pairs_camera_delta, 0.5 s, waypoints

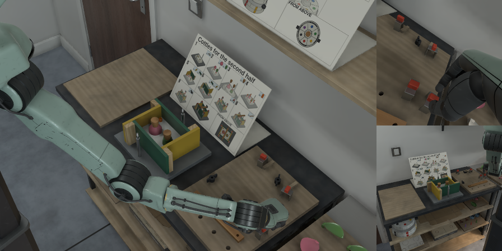R 241 315 1550, -3 62 78, 80 -45 39, 10, tips 19 35 148, 21 77 150, 8 53 90, -13 48 80. Camera 1434, 0 -69 -73

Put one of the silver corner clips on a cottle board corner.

position x=-1 y=+7 z=+7 rotation rx=+0.0 ry=+0.1 rz=-0.1 grip=-2 thumb thumb_x=+0 thumb_y=+2 thumb_z=+0 index index_x=+0 index_y=-2 index_z=+0 middle middle_x=+0 middle_y=+0 middle_z=+0 ring ring_x=+0 ring_y=+0 ring_z=+0
